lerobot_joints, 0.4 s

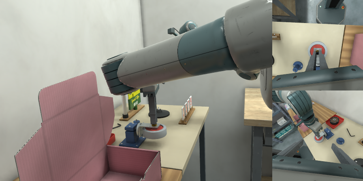R joints 12 56 13 120 -80 96 -6, 472 -360 263, 21 64 -74, 70 -63 -34, 128. L joints 74 -14 -88 74 -106 91 98, 515 -230 111, -1 0 -100, -18 98 0, 12. Torso joints 869. Base. Camera 170 715 494, 39 -89 -24, -92 -38 -8
{"right_j1.pos": 11.8, "right_j2.pos": 55.9, "right_j3.pos": 13.2, "right_j4.pos": 120.2, "right_j5.pos": -80.3, "right_j6.pos": 96.0, "right_j7.pos": -6.3, "right_grip.pos": 100, "left_j1.pos": 74.4, "left_j2.pos": -13.5, "left_j3.pos": -88.2, "left_j4.pos": 73.9, "left_j5.pos": -105.9, "left_j6.pos": 90.8, "left_j7.pos": 97.7, "left_grip.pos": 9, "t1.pos": 869.2, "forward.pos": 0.0, "left.pos": 0.0, "turn_left.pos": 0.0}

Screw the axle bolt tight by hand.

{"right_j1.pos": 11.9, "right_j2.pos": 55.9, "right_j3.pos": 13.2, "right_j4.pos": 120.3, "right_j5.pos": -80.3, "right_j6.pos": 96.0, "right_j7.pos": -6.3, "right_grip.pos": 100, "left_j1.pos": 77.6, "left_j2.pos": -13.5, "left_j3.pos": -92.5, "left_j4.pos": 74.0, "left_j5.pos": -101.6, "left_j6.pos": 87.1, "left_j7.pos": 38.0, "left_grip.pos": 0, "t1.pos": 869.2, "forward.pos": 0.0, "left.pos": -0.1, "turn_left.pos": 0.0}
